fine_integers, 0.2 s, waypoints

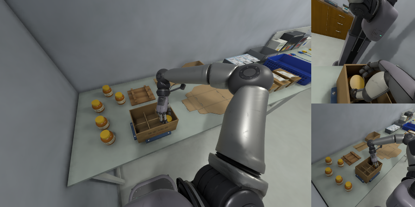R 377 -172 910, -20 -25 -95, -74 67 -2, 43, tips 13 11 105, 20 66 105, 5 67 105, -8 34 54. Base. Camera 125 -26 1354, 62 -20 -76, -31 -95 0
37704,-17169,90968,11486,-25994,2133,4259,1276,1115,10462,2000,6607,10505,535,6662,10526,-826,3372,5391,0,0,0

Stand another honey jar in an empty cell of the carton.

38326,-15268,95968,11483,-26000,2148,4256,1263,1173,10462,1995,6613,10507,448,6655,10524,-829,3350,5532,-36,22,0
